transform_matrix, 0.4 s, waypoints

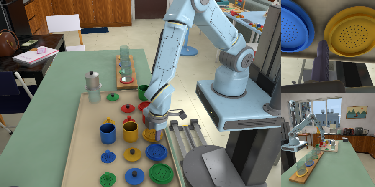R 462 284 853, 0 0 -100, 33 -94 1, 72. Base. Camera 587 881 1428, -9 -84 -54, -99 11 0
matrix: 0.944 0.331 0.002 0.462 0.331 -0.944 -0.005 0.284 0.001 0.006 -1.000 0.853; gripper: 0.072
base: 0.000 0.000 0.000

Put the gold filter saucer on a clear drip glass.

matrix: 0.944 0.331 0.002 0.462 0.331 -0.944 -0.005 0.284 0.001 0.006 -1.000 0.848
